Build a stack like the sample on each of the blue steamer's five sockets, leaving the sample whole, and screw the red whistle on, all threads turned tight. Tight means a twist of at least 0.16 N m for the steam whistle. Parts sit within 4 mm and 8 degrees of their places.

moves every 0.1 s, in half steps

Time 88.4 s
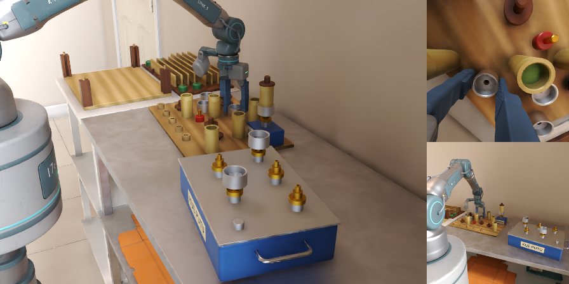C525 R511639601500600499413500549045e445523554

R496496498502500501460
R497496497500500500490
R499496497500500500490
R498486499500500500490
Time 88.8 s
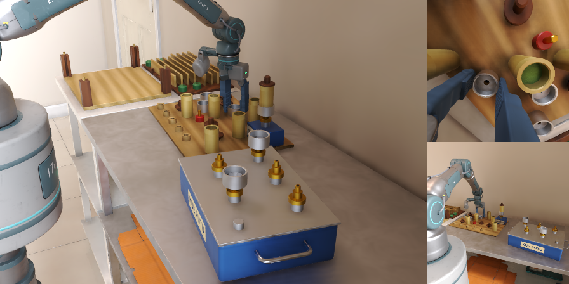C525 R511639601500600500413500549045e445523554

R497466497
R497434497
R499398497
R498376484
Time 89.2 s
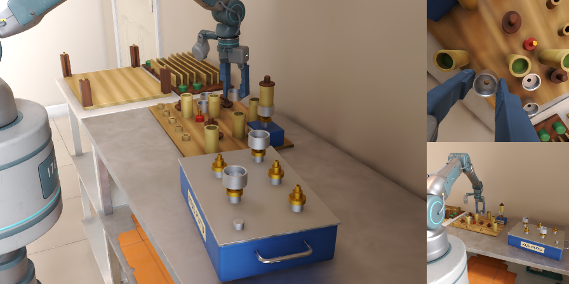C525 R511623601500600500413500549045e442515552

R501372461
R504382434
R509400408
R511420387
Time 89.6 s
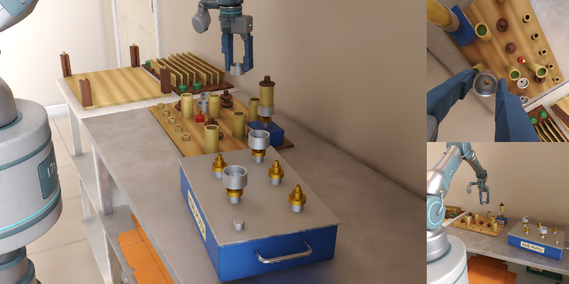C525 R513600585500600500413500549045e437499542

R512438375
R513454368
R513466364
R513472362
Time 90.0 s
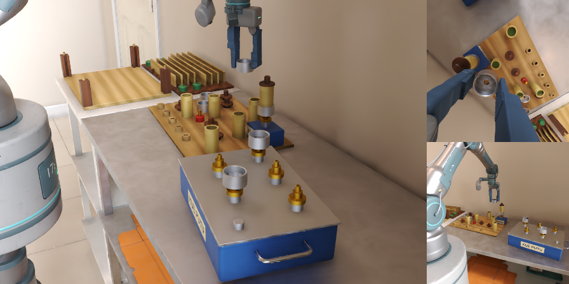C525 R516591557500600501413500549045e435488527

R513474362498500499500
R513474362
R513474362
R513476362
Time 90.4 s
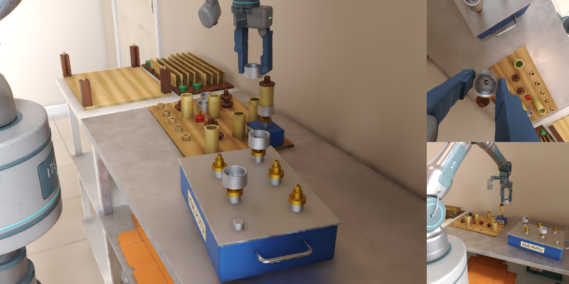C525 R519585527500600501413500549045e433482513

R515476363
R515476363
R513476362
R513482362
